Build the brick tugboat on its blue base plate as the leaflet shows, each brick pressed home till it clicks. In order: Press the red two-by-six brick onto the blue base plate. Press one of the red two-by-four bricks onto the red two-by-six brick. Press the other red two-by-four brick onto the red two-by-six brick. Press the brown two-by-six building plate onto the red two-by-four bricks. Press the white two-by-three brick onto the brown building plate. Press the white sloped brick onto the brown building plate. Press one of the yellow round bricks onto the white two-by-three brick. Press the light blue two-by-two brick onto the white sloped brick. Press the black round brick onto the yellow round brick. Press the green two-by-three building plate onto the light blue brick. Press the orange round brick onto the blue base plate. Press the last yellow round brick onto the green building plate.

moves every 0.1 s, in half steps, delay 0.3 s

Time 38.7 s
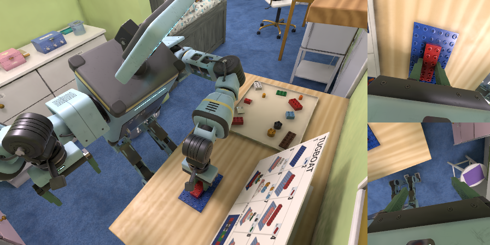C546 R414626321501600500434501425110e342601318 L498676343500600499418501557030e529606412

hold
hold
hold
L500488500
L500470500e497476505
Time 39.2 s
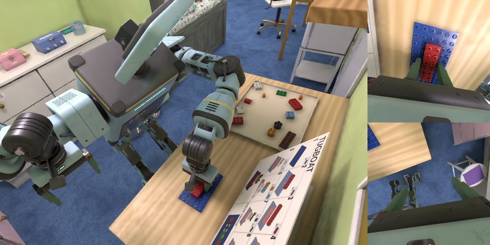C546 R414626321501600500434501425110e342601318 L498677343500600499418501557047e529606412

L512458511500498500500
L533454529502494499500
L560464548502490499500
L582482566501486502500
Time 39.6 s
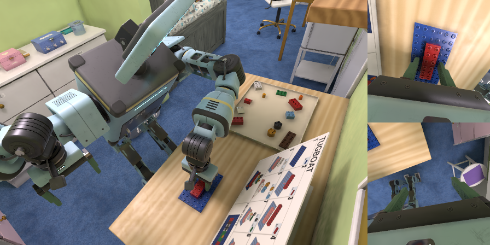C546 R414626321501600500434501425110e342601318 L498672343500600499418501557047e529602413

L594496577501484502500
L596500580500482500500
L595502578500482500500e551490593
L595504578500482500500
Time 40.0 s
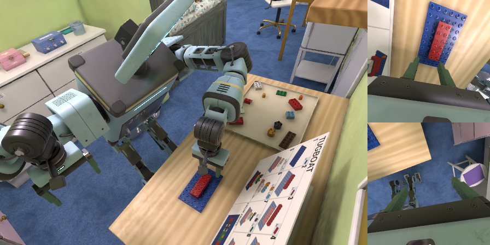C546 R414626321501600500434501425110e342601318 L512666355500600500413500550047e542599429

L595504578502482499500
L597504578502482499500
L597504578502484499500
L595504578500484500500e520510586
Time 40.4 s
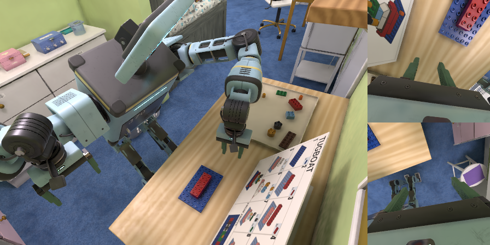C546 R413626321501600500434501425110e342601318 L533667372500600499407501538047e552598449

L595504578500482500500e513506584
L597504578500482500500e508510577
L597504578502482499500e505514568
L595504578502482499500e501512563
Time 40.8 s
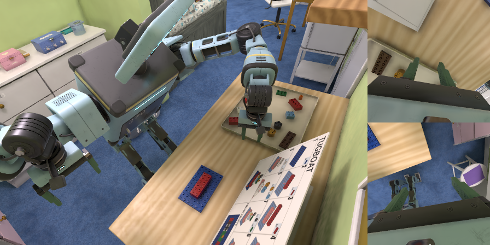C546 R414626321501600500434501425110e342601318 L555668390500600499403500525047e557600469

L597504578500482500500
L597504578500482500500
L597504578500482500500
L595504578499484498500
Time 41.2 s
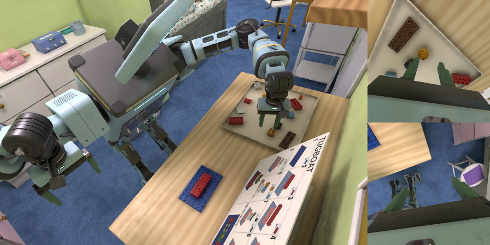C546 R414626321501600500434501425110e342601318 L576669407500600500401500511047e558604483

L592504575501484497500e499510521
L584504570502482499500e497502511
L571502557500482500500
L557502545500482500500
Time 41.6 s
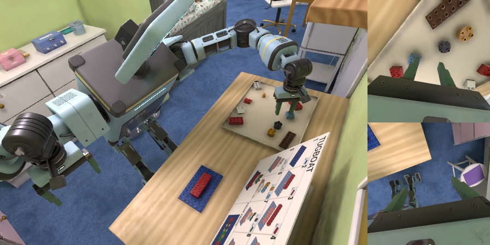C546 R414626321501600500434501425110e342601318 L597670425500600499400500498047e557607491

L540500533501484497500
L526500521501490497500
L514502510500494500500
L505502503
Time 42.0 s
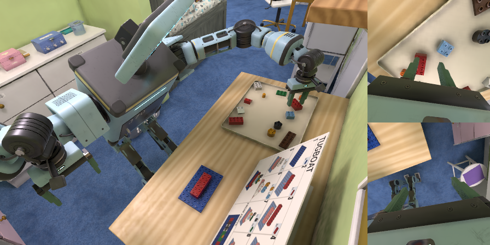C546 R414626321501600500434501425110e342601318 L612670437499600500401499485047e557608491

L502500499
hold
hold
hold
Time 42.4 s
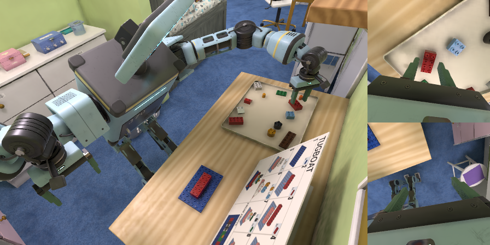C546 R414626321501600500434501425110e342601318 L614670439499600500402499481047e558609491

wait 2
L499512503
L499522503
L501526502
L500522500
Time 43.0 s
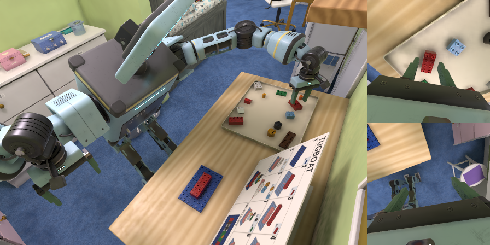C546 R413626321501600500434501425110e342601318 L614671439500600500402500481047e558609491

L500518500
L500512500
L500506500
hold
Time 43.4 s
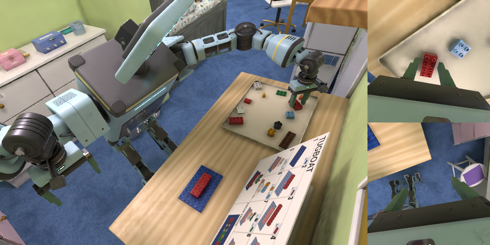C546 R414626321501600500434501425110e342601318 L614676439500600500402500481047e558611491

hold
L500500500500500500460
L500500500500500500460
L500500500500500500460
L500500500500500500468
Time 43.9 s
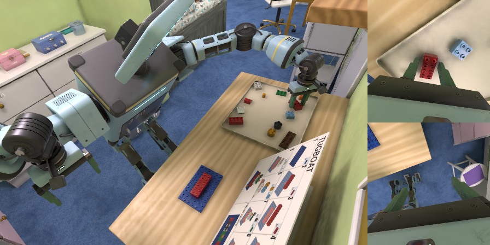C546 R414626321501600500434501425110e342601318 L614677439500600500402500481047e558611491

L500498500
L500482500
L497462497500502500500
L477452482500504500500
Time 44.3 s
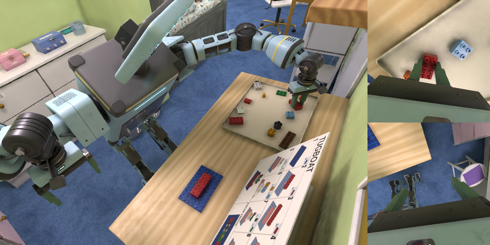C546 R414626321501600500434501425110e342601318 L614677439500600500402500481030e558611491

L455456464502508499500
L431472445502512499500e494476502
L415488433500516500500e498482494
L409496429501518502500e501486483
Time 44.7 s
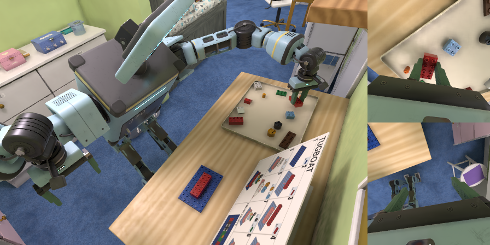C546 R414626321501600500434501425110e342601318 L609668435500600500401500484030e557608492

L409498427499518503500e503490476
L409500427499518503500e503488470
L409502429500516500500e503488459
L411500428500516500500e502484453
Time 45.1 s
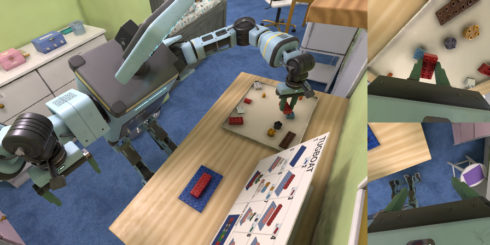C546 R414626321501600500434501425110e342601318 L590666420500600500400500497030e557604489

L411498428501518502500
L409498427501518502500
L409500429500518500500
L409500429498518501500
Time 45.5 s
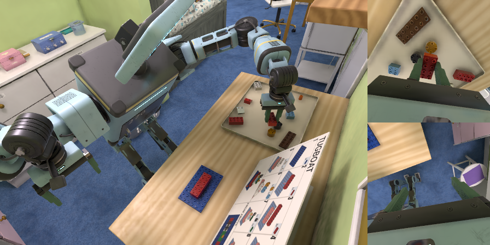C546 R414626321501600500434500425110e342600318 L570666404500600501401500510030e557601479

L409500429498518501500e488486426
L411500428500516500500e482482420
L411498428500516500500
L411498428501518502500
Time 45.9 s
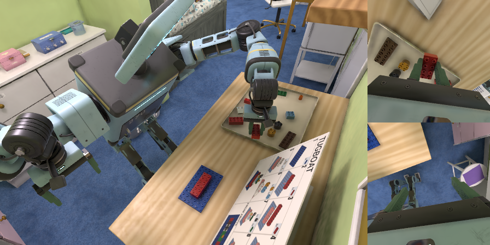C546 R414626321501600500434500425110e342601318 L550666388500600500403500524030e556599463

L411500428501518502500
L411500426498518501500
L411500428498518501500e456496416
L412500430500516500500
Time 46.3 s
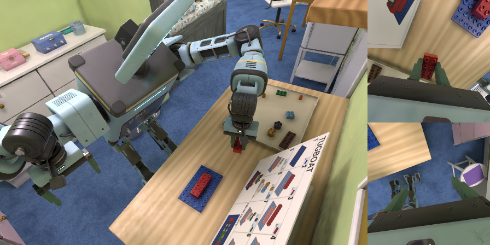C546 R414626321501600500434500425110e342600318 L530666371500600501407500536030e550597444

L414500431500516500500
L426502440498518501500
L440506452498518501500
L460512469500512500500
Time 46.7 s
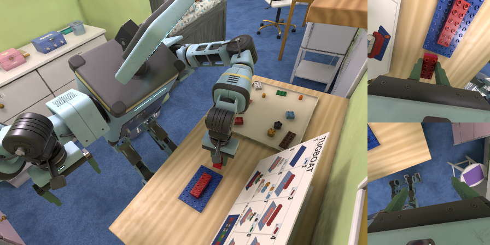C546 R413626321501600500434500425110e342601318 L511666356500600501412500548030e539598425

L477514482500508500500
L491512492
L499510498
hold
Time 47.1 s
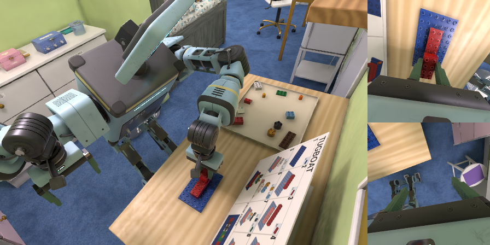C546 R413626321501600500434501425110e342601318 L501668348500600501418499557030e532601417

hold
hold
hold
hold
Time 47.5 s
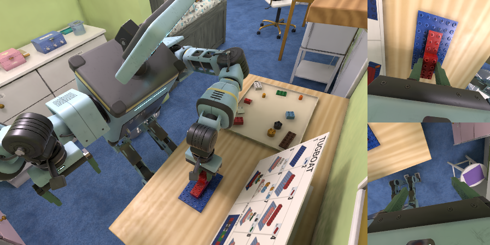C546 R414626321501600500434501425110e342601318 L501669348500600501418499557030e532601417

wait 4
L500506500
L498510501498500501500
L497510499
L499508498
L500512500
L500518500
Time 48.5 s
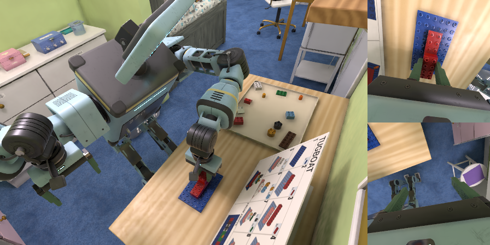C546 R414626321501600500434501425110e342601318 L501670348500600500418500557030e533602417

L500524500
L500526500
L500524500
L500522500
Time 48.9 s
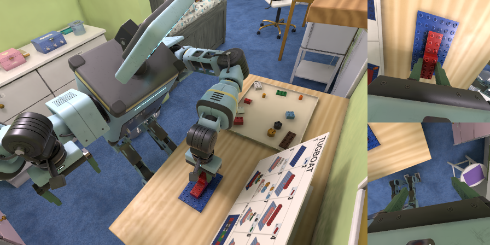C546 R413626321501600500434501425110e342601318 L501672348500600500418500557030e533603417

L500514500
L501504502
L500502500
hold
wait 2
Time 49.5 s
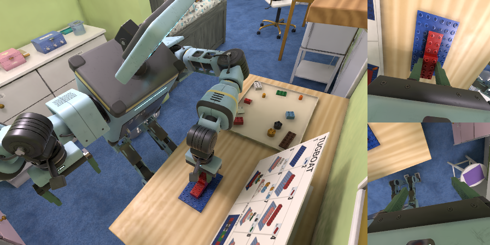C546 R414626321501600500434501425110e342601318 L501672348500600500418500557030e533603417

L501502502502500499517
hold
hold
hold
L500496500
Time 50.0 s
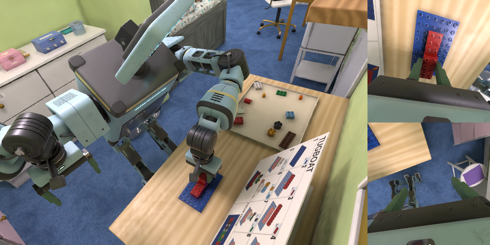C546 R414626321501600500434501425110e342601318 L501672348500600500418500557047e533603416

L500480500
L501464504500502500500
L514454525498508501500e515466527
L529456550500516500500
